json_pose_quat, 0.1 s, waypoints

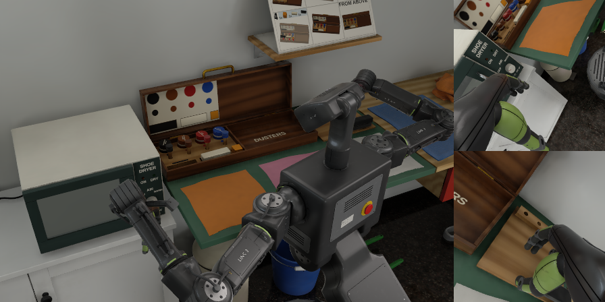R 369 -448 85, 0 0 -100, 97 -26 0, 49, tips 15 15 124, 24 79 126, 6 79 125, -10 41 66, -21 39 60. L 234 472 123, -6 6 -100, -70 71 9, 96, tips 15 12 123, 21 -106 124, 4 -106 125, -13 -107 122, -28 -104 102. Base. Camera -645 920 1056, 64 -52 -57, -63 -78 0
{"right": {"position": [0.369, -0.448, 0.085], "rotation": [0.001, -0.794, -0.608, -0.001], "gripper": 0.049, "thumb": [0.015, 0.015, 0.124], "index": [0.024, 0.079, 0.126], "middle": [0.006, 0.079, 0.125], "ring": [-0.010, 0.041, 0.066], "little": [-0.021, 0.039, 0.060]}, "left": {"position": [0.234, 0.472, 0.123], "rotation": [0.019, 0.377, -0.925, -0.039], "gripper": 0.096, "thumb": [0.015, 0.012, 0.123], "index": [0.021, -0.106, 0.124], "middle": [0.004, -0.106, 0.125], "ring": [-0.013, -0.107, 0.122], "little": [-0.028, -0.104, 0.102]}, "base": [0.000, 0.000, 0.000]}

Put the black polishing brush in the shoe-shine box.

{"right": {"position": [0.342, -0.529, 0.085], "rotation": [-0.003, -0.776, -0.630, 0.004], "ring": [-0.010, 0.040, 0.065], "little": [-0.021, 0.039, 0.059]}}
